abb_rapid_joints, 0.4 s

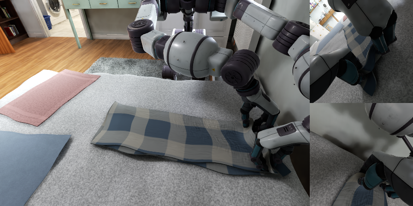R joints 126 -2 -84 58 95 -64 -29, 855 294 59, -2 -11 -99, 9 99 -11, 4, tips 20 47 152, 29 71 153, 6 72 154. L joints 121 35 -69 47 101 -82 -86, 987 334 32, 12 13 -98, 3 99 14, 3, tips 23 -50 152, 29 -74 155, 6 -74 154. Torso joints 125. Camera 1357 73 544, -75 -20 -63, -22 97 -5
T_ROB_R: MoveAbsJ [126.4,-1.8,-84.3,58.3,94.5,-63.5,-28.5], vmax, fine, tool0;
T_ROB_R: g_MoveTo 4.1;
T_ROB_R: Set_thumb [20.3,47.1,151.9];
T_ROB_R: Set_index [28.7,71.2,153.2];
T_ROB_R: Set_middle [5.7,72.0,153.8];
T_ROB_L: MoveAbsJ [120.5,35.1,-69.3,47.0,101.5,-82.0,-86.1], vmax, fine, tool0;
T_ROB_L: g_MoveTo 3.0;
T_ROB_L: Set_thumb [22.5,-50.4,152.2];
T_ROB_L: Set_index [29.4,-73.7,154.7];
T_ROB_L: Set_middle [5.8,-73.7,154.0];
Set_torso [125.1];

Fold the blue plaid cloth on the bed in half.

T_ROB_R: MoveAbsJ [126.4,-1.8,-84.3,58.4,94.5,-63.5,-28.4], vmax, fine, tool0;
T_ROB_R: g_MoveTo 0.0;
T_ROB_R: Set_thumb [25.3,75.1,140.9];
T_ROB_R: Set_index [28.7,53.4,146.3];
T_ROB_R: Set_middle [6.3,62.7,149.9];
T_ROB_L: MoveAbsJ [120.6,35.3,-69.2,48.4,101.1,-82.0,-84.8], vmax, fine, tool0;
T_ROB_L: g_MoveTo 15.9;
T_ROB_L: Set_thumb [21.5,-36.8,153.3];
T_ROB_L: Set_index [29.5,-78.5,154.7];
T_ROB_L: Set_middle [5.8,-79.0,155.0];
